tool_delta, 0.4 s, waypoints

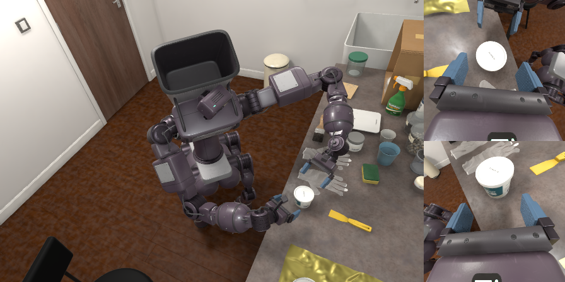R 188 1139 683, 73 38 56, 61 0 -79, 94. L 310 1071 771, -65 57 -49, -61 -1 79, 94. Camera 1205, -9 71 70, 99 12 0

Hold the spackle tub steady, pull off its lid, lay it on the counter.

R501503506500499500500 L500500500
